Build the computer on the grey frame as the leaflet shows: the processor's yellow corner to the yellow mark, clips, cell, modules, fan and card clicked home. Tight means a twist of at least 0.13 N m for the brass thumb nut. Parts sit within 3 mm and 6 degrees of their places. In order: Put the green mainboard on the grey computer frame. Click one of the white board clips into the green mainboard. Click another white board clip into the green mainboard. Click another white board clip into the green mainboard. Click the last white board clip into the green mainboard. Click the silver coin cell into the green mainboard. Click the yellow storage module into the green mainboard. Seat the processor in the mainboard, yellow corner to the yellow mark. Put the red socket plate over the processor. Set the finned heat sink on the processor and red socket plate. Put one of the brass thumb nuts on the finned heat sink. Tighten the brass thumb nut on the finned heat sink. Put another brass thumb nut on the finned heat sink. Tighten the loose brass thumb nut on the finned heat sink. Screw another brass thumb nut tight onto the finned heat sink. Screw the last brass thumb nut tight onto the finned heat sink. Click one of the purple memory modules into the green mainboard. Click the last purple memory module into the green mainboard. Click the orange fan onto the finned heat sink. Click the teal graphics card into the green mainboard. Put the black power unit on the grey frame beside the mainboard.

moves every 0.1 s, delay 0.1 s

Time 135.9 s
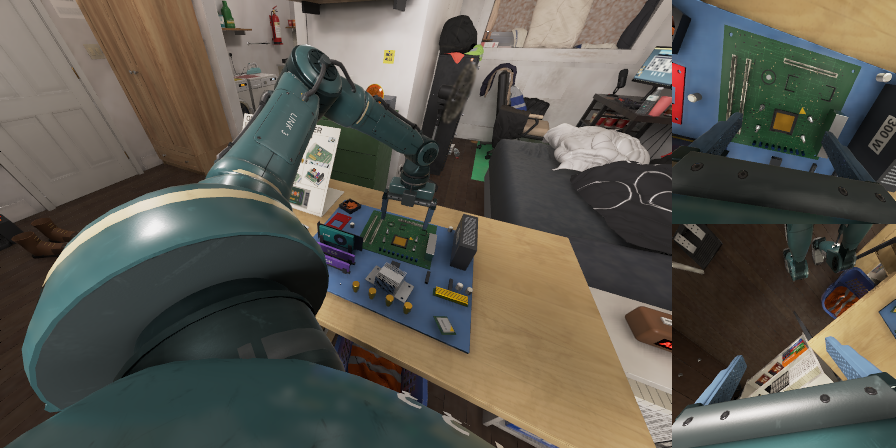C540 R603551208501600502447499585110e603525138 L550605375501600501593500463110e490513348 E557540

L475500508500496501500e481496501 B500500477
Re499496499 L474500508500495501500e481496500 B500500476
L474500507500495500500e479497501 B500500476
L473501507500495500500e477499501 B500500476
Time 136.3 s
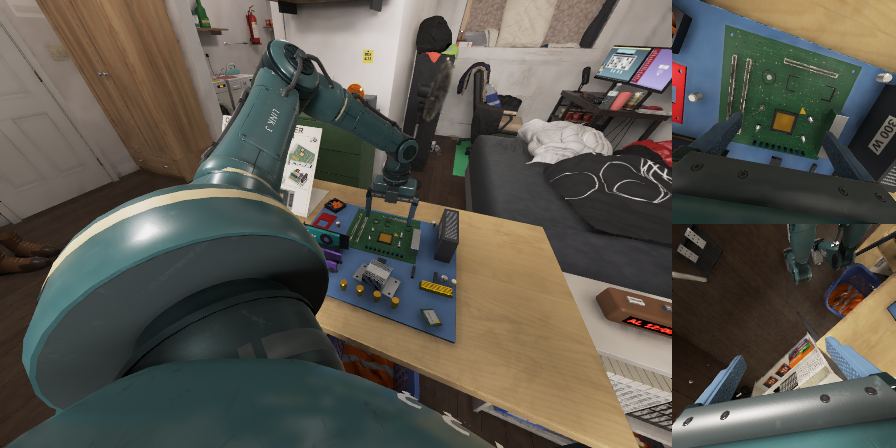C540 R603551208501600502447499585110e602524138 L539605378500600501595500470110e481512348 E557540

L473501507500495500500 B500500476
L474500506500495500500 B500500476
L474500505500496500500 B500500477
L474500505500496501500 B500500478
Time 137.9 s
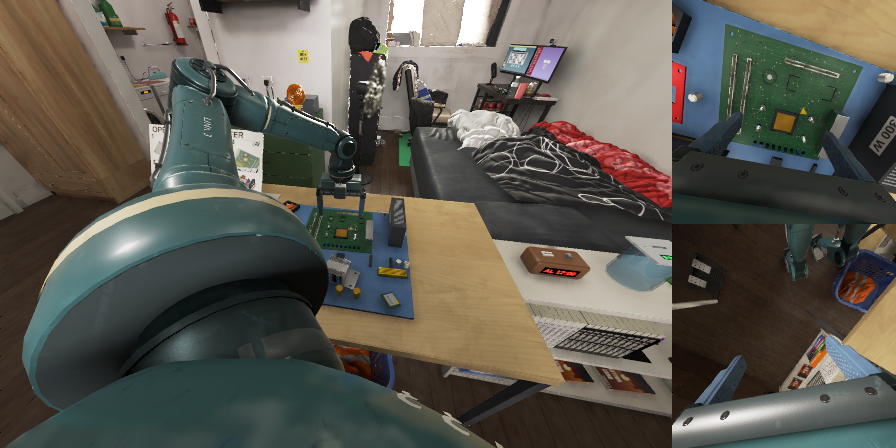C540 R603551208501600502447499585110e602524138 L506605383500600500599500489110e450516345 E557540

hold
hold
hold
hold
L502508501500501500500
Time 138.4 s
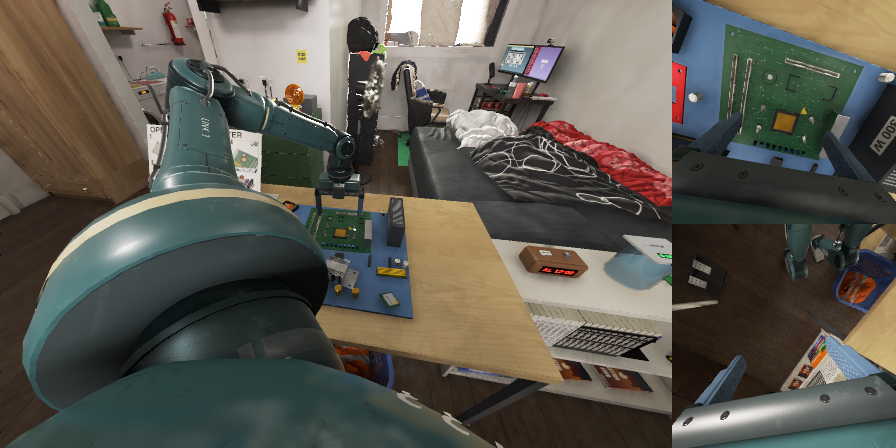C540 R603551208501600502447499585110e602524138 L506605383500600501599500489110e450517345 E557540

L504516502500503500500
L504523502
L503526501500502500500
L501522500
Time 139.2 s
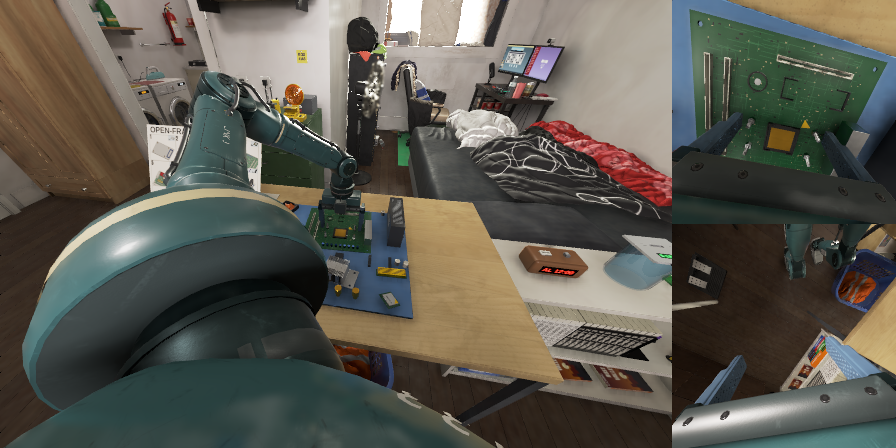C540 R603551208501600502447499585110e602524138 L507619384500600500599500486110e456521348 E557540

L500499499500500500460
L499500499500500500460
L499500500500500500460
L500500500500500500460
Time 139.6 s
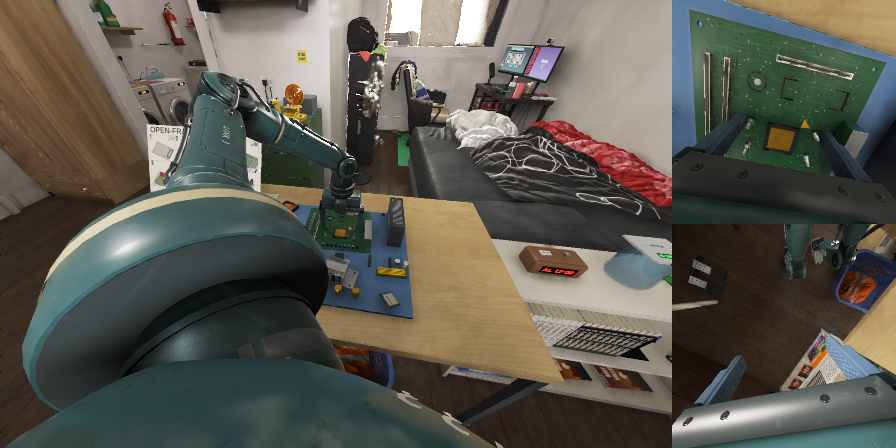C540 R603551208501600502447499585110e602524138 L507618384500600500599500486100e456521348 E557540

L500500501500500500490
L500500501500500500490
L500500501500500500490
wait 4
L500494500
L500486500
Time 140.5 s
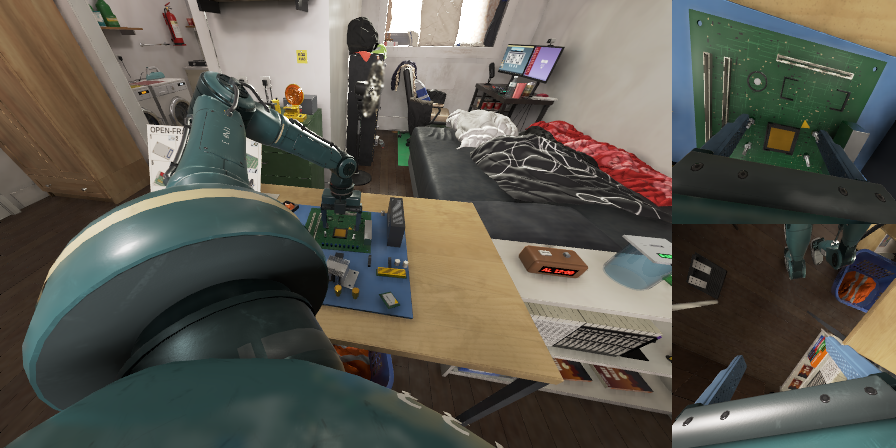C540 R603551208501600502447499585110e602524138 L507618384500600500599500486094e456521348 E557540

L500471500e491490495
L499458500500499500500
L494452498500495500500
L487455497500491500500e477488487
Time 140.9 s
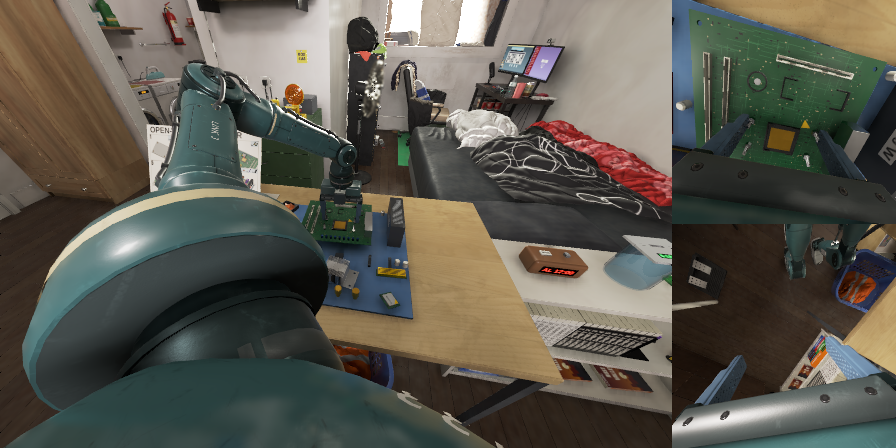C540 R603551208501600501447499585110e602524138 L507608384499600500599501486094e452518346 E557540

L479468496499486500500e478488486
L473482496499482500500e480486485
L470490495500481500500e483483484
L470490495500481500500e486479482
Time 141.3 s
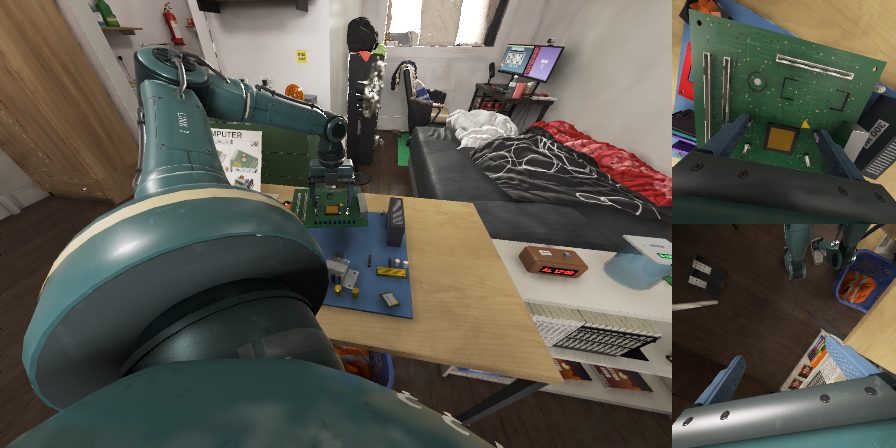C540 R603551208501600501447499585110e602524138 L497594382500600500600500510094e441510338 E557540

L470489495500480500500e489479482
L471489495500480500500e490479482
L471490495500481500500e491481482
L470490495500481500500e492482482
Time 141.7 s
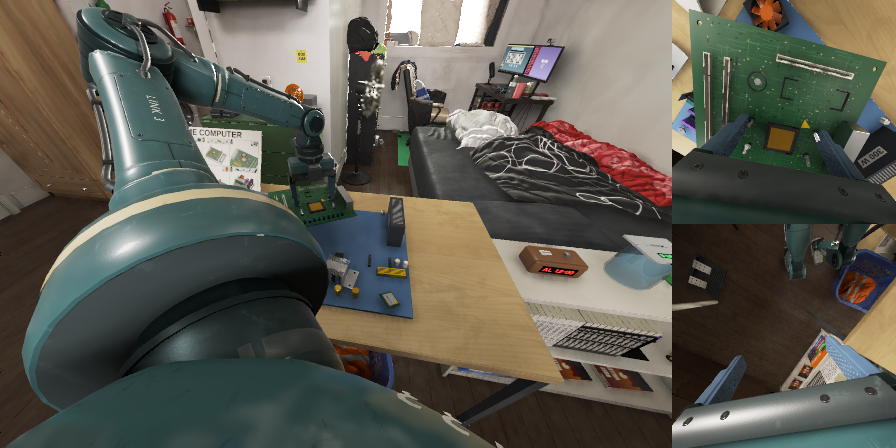C540 R603551208501600502447499585110e602524138 L486590381500600500594500535094e437503332 E557540

L470490495500481500500e492484482
L470490495500481500500e493485482
L470490495500480500500
L470489495500480500500
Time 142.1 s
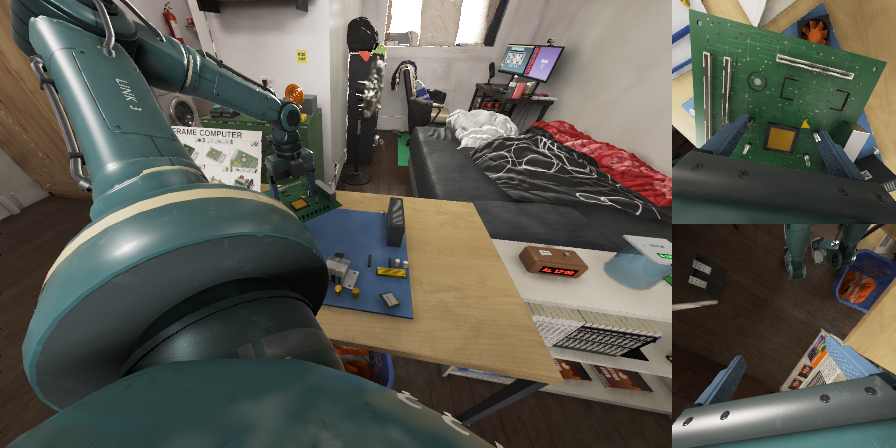C540 R603551208501600501447499585110e602524138 L473587379500600500580500560094e433496325 E557540

L471489495500481500500
L471490495500481500500
L471491496500481500500e497489485
L470492496500481500500e498490486
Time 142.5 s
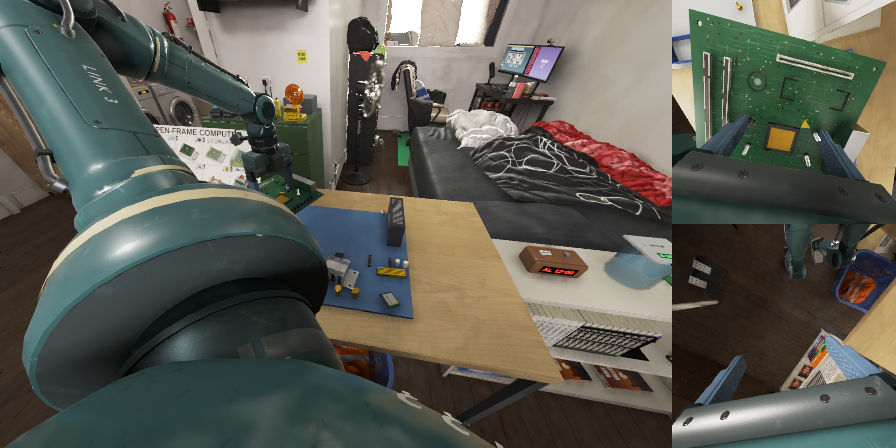C540 R603551208501600501447499585110e602524138 L460583376500600500558500581094e430492317 E557540

L470497495500481500500e498494489
L471504495500481500500
L471507495500481501500
L471508495500481500500
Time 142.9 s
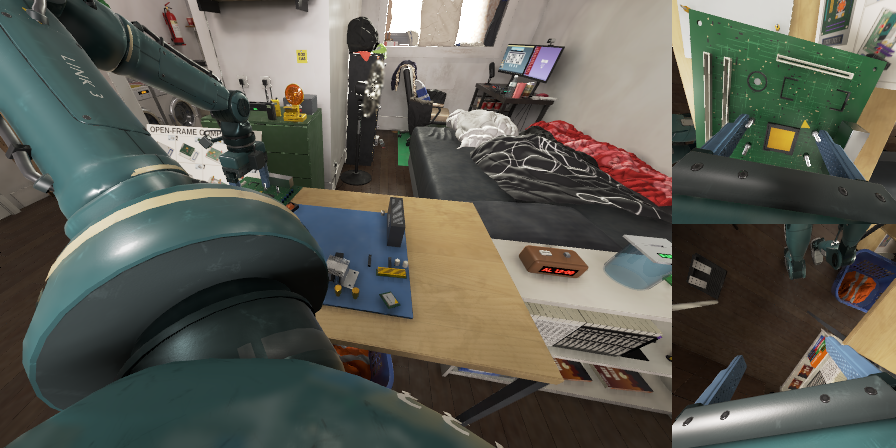C540 R603551208501600502447499585110e602524138 L445583374500600500529500596094e429489311 E557540

L471508495500481500500
L470508496500481500500e498500498
L471508496500481500500
L471508495500481501500
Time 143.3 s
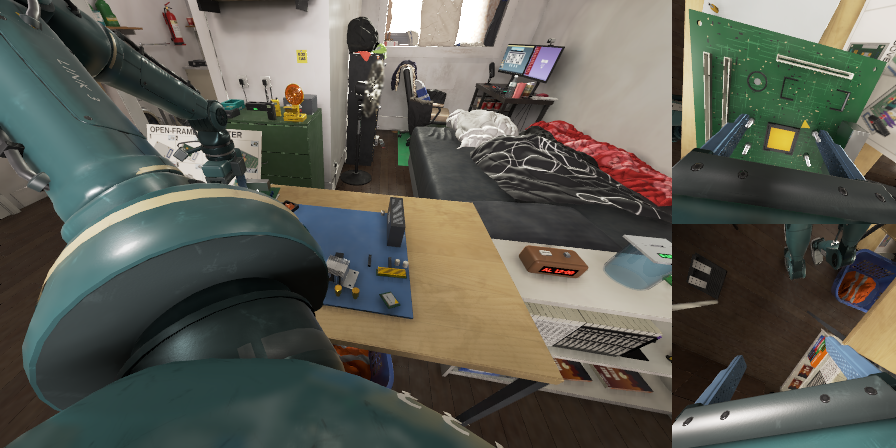C540 R603551208501600502447499585110e602524138 L433587372500600499500501600094e427489310 E557540

L470508495500481501500
L470508495501481500500
L471508495501481500500e488510496
L472508495500481500500
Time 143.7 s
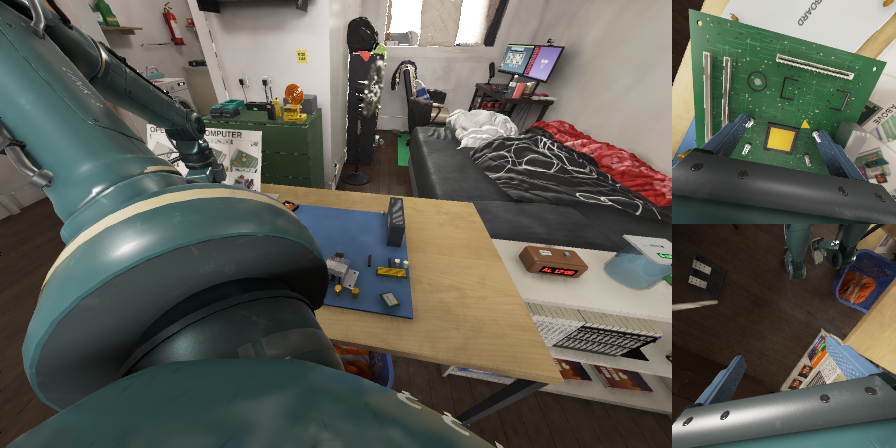C540 R603551208501600501447499585110e602524138 L420591370500600500471500596094e424492309 E557540

L471509495500480500500
L470508495500481500500
L470508495500481501500
L471508495500481501500e491512499
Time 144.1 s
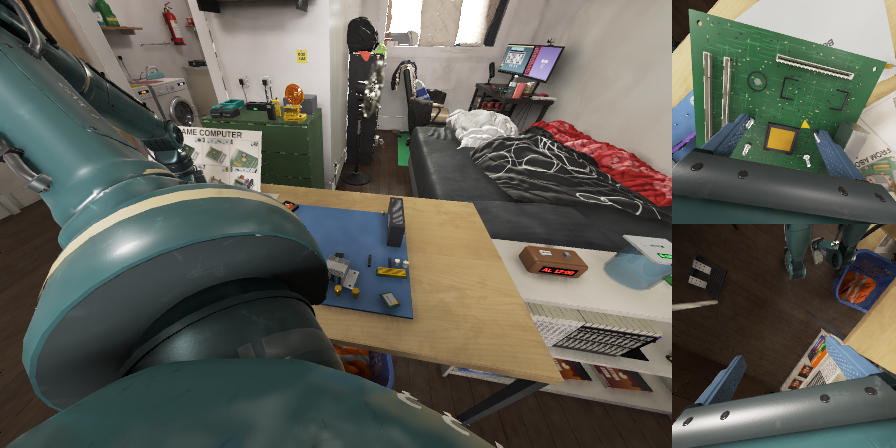C540 R603551208501600502447499585110e602524138 L407595368500600500444500583094e421496309 E557540

L471508495500481500500e489513498
L471507495500481500500e488514497
L470508496500481501500e488516497
L471509495500481501500
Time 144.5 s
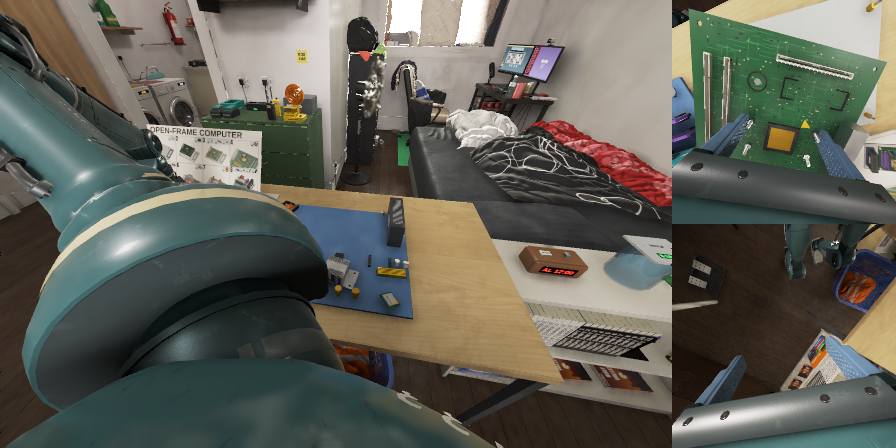C540 R603551208501600502447499585110e602524138 L396599366500600499425501566094e417501309 E557540

L470508495500481500500e490517497
L471508495501481500500e489518497
L474513496500483501500e489522497
L479516497500486501500e491521498
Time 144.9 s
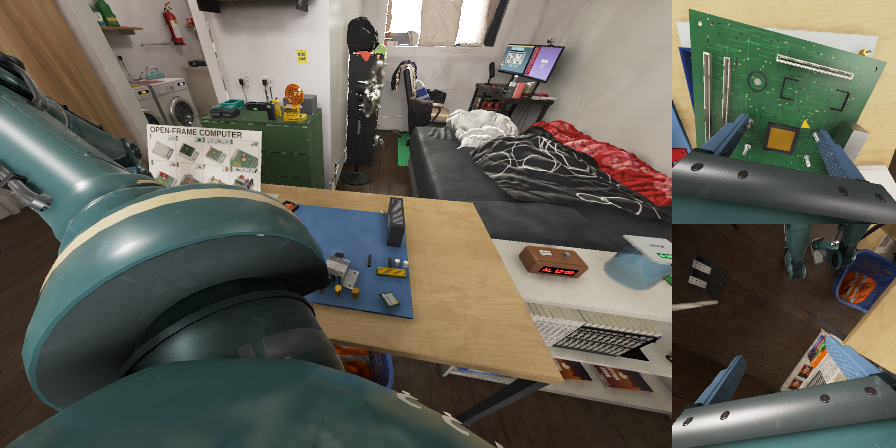C540 R603551208501600502447499585110e602524138 L381604364500600499408500538094e411512308 E557540

L489516498e495515502
L496512499500498501500
L500506500
L500501500
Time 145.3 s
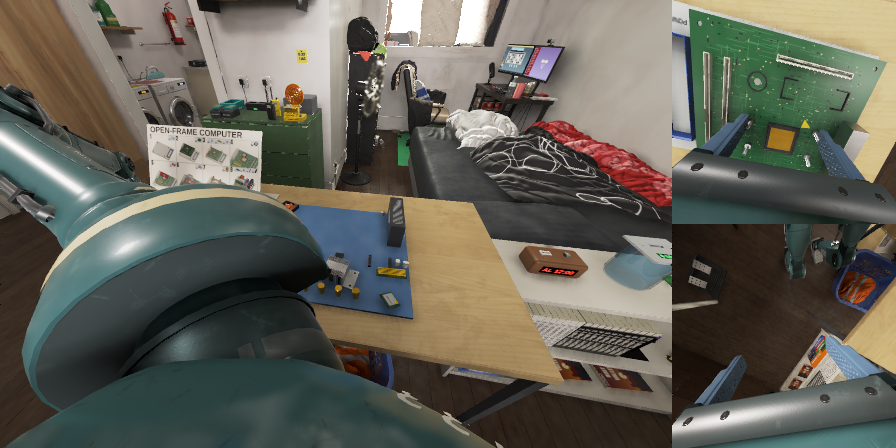C540 R603551208501600502447499585110e602524138 L377611364500600499404500529094e410517309 E557540

hold
hold
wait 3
L501500501501500500500
L501502502
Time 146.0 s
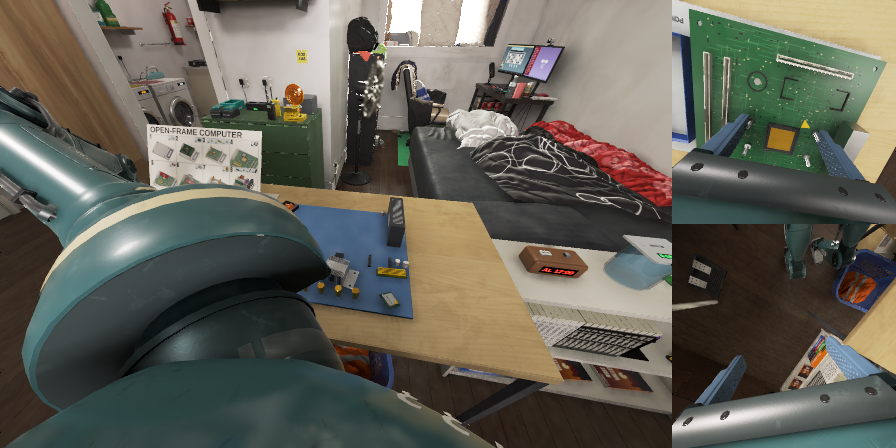C540 R603551208501600501447499585110e602524138 L377611364499600499404500529094e409517309 E557540

L501505501
L501509500e496509498
L501512500e495512497
L501515500e496512499
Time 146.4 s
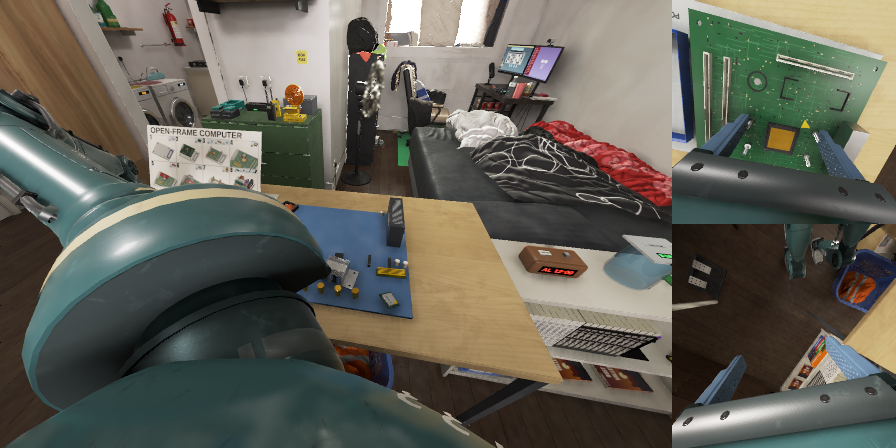C540 R603552208501600502447499585110e602524138 L376612365499600500404499529094e408519309 E557540

L501516500
hold
hold
L501512500
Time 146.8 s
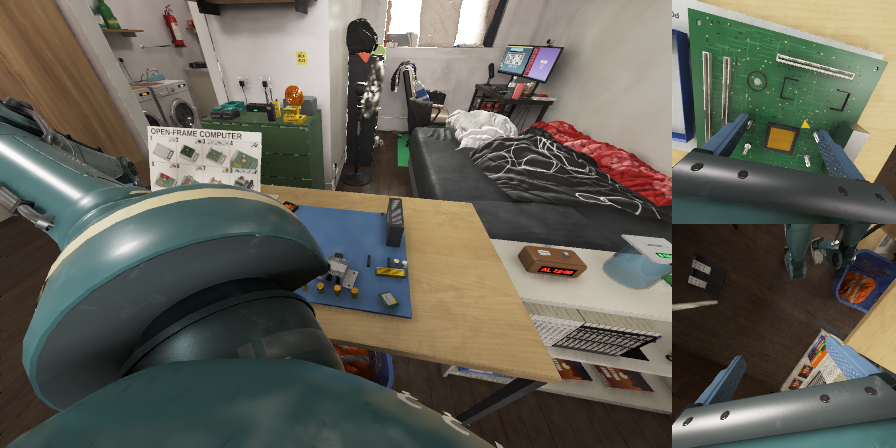C540 R603552208501600502447499585110e601524138 L376612365499600501404499529094e407520308 E557540

L501507500
L501502499
L501497499
L501495499
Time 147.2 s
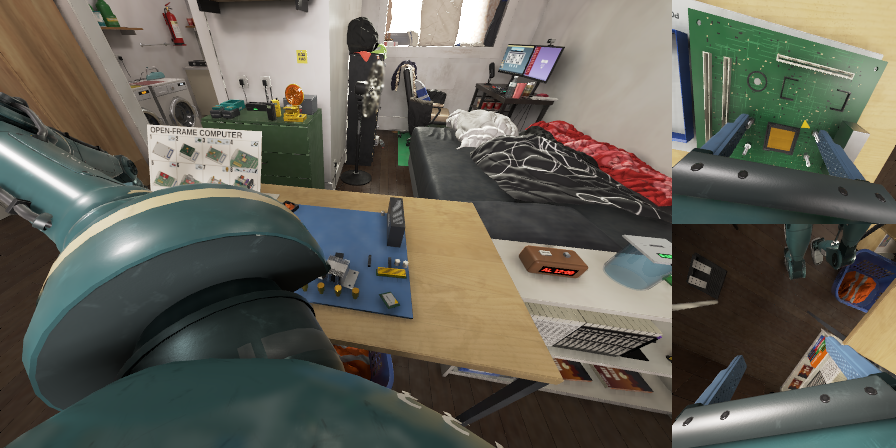C540 R603551208501600501447499585110e602524138 L377611364499600500404499529094e408518306 E557540

L501496500
hold
hold
hold
hold
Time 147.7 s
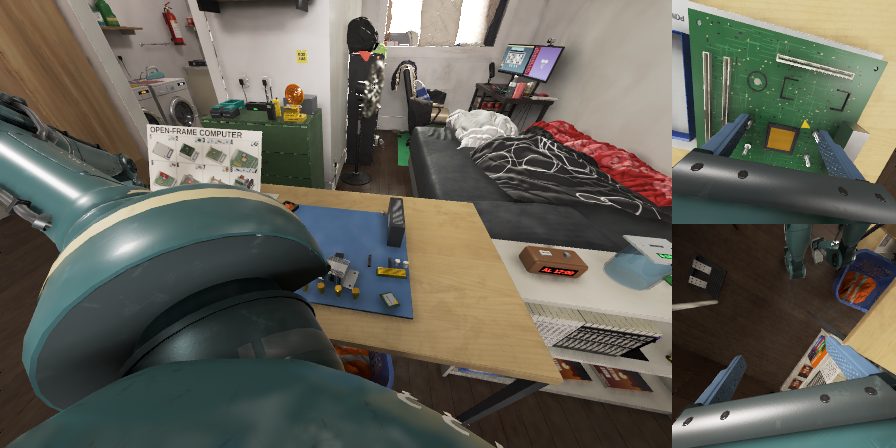C540 R603551208501600501447499585110e602524138 L377611364500600500404500529094e408518307 E557540

hold
L499500500501500501500
L499503500502500501500
L499506500
L500508500
L501510500
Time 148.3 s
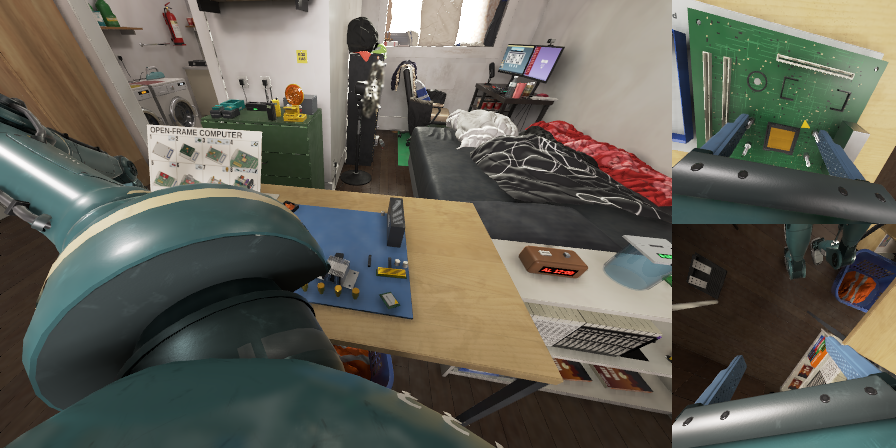C540 R603551208501600502447499585110e602524138 L377613364499600501405498530094e408520307 E557540

L500507500
L500504500500500500500
hold
hold
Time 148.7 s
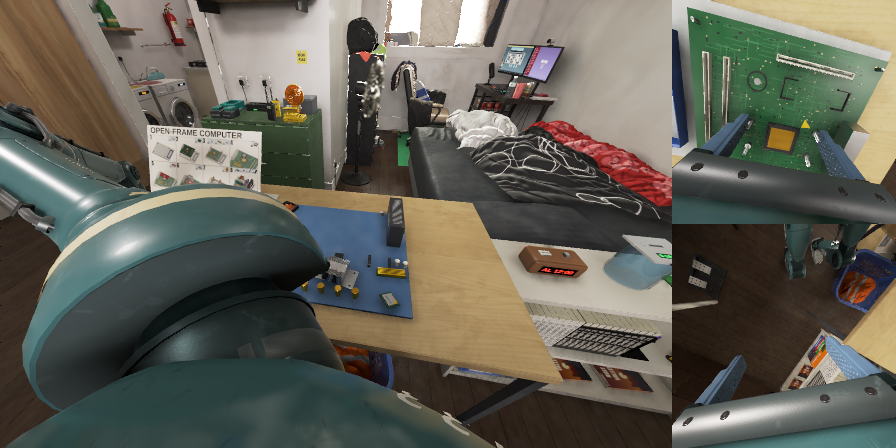C540 R603551208501600502447499585110e602524138 L377615365499600501405499530094e407521307 E557540

L501499500
L501495500
L500489499
L500485499
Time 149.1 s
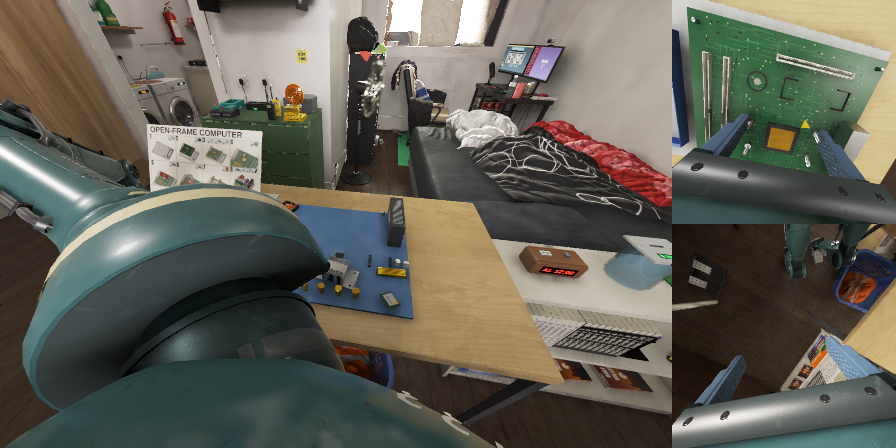C540 R603551208501600501447499585110e602524138 L377614364499600501405499530094e408520307 E557540

L500489500
hold
hold
hold
hold
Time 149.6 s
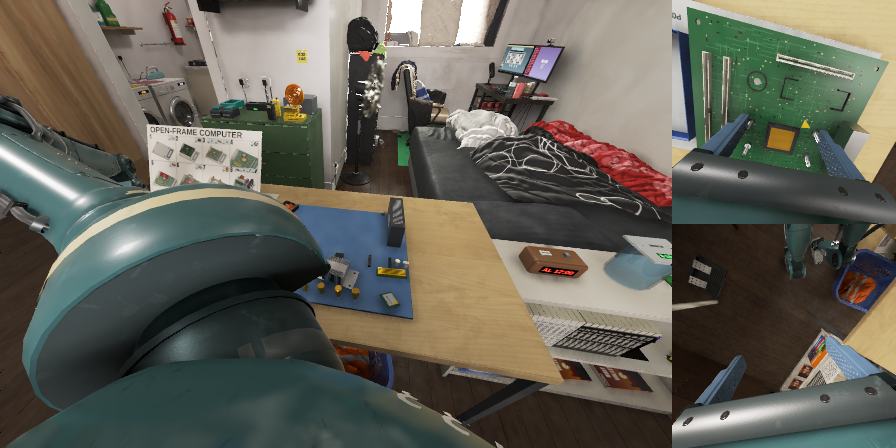C540 R603551208501600501447499585110e602524138 L377611364499600501405499530094e408518306 E557540

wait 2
L501501500
L501503501501500500500
L501506501
L500508500
L501510500
